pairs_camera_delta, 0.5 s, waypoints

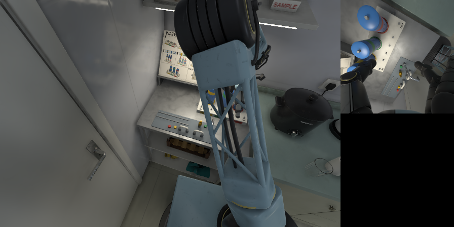R 358 -82 857, 3 61 80, 6 79 -61, 103, tips 0 -69 176, 30 125 157, 0 58 178, -30 125 157. Base. Camera 1673, 0 -59 -81

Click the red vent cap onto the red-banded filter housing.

position x=-81 y=+26 z=+8 rotation rx=-0.4 ry=-0.1 rz=-0.2 grip=-36 thumb thumb_x=+0 thumb_y=+16 thumb_z=+0 index index_x=+0 index_y=+0 index_z=+0 middle middle_x=+0 middle_y=-22 middle_z=-16 ring ring_x=+0 ring_y=+0 ring_z=+0 | base forward=+1 left=+0 turn_left=+0.0
